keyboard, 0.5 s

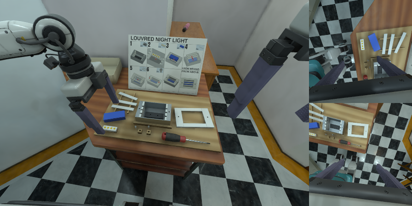R 227 186 143, 0 100 0, 100 0 -6, 128. L -164 341 253, 14 99 -7, 11 5 99, 128. Base. Head 4 48. Camera 1299, 0 74 67, 100 0 0

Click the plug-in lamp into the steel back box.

L> a33 f1 w17 i3 e2 j7
